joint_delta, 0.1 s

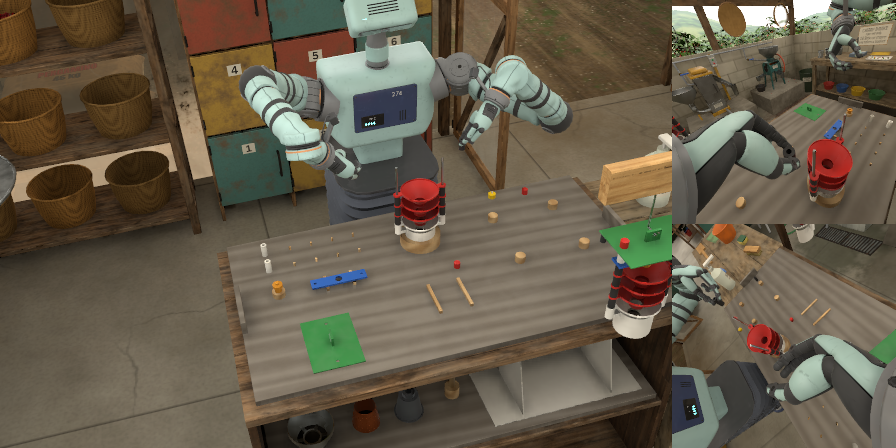R joints 130 59 -131 66 -142 -121 51, 455 -195 360, -86 34 -38, 51 49 -71, 18, tips 13 24 105, 20 55 105, 5 55 106. L joints 60 54 -10 122 122 -104 92, 410 109 319, -23 -54 -81, -92 39 0, 4, tips 12 -28 104, 13 -52 105, 5 -37 56. Torso joints 270. Base. Camera 1873 -493 1306, -78 14 -62, 24 97 -8

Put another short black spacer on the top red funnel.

R502501500502500501501499t500500500i500500500m500501500 L539452458479491511476496t500496499i501505499m500500501 B500500500
